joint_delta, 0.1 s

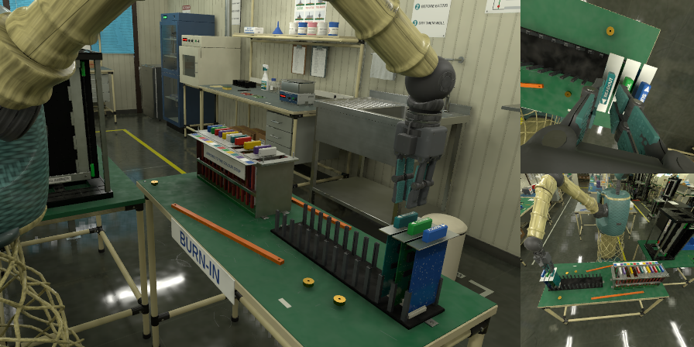R joints 149 40 -18 85 -27 -54 -11, 674 -728 246, 0 0 -100, -17 -98 0, 22. Torso joints 670. Base. Camera -85 -1080 538, 65 69 -32, 73 -68 4

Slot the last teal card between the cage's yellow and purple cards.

R496499499502499508502500 B500500500
